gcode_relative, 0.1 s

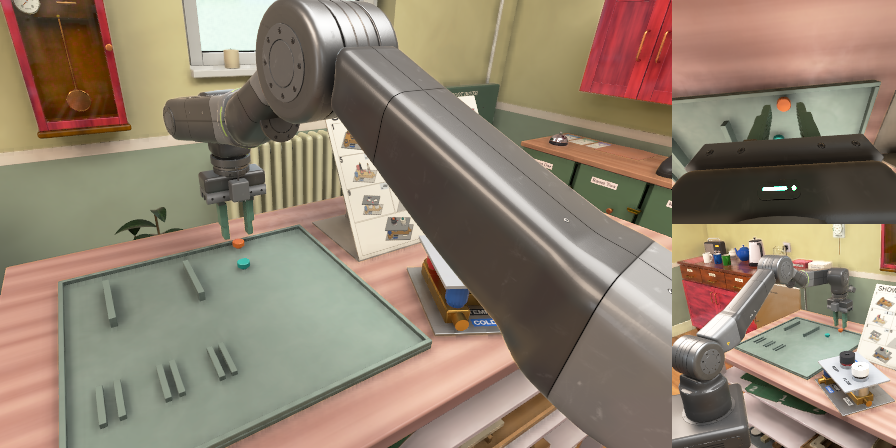R 662 452 48, 0 0 -100, 54 -84 0, 35. Base. Camera -36 252 418, 89 1 -45, 3 -100 3

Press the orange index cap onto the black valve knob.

G4 P0
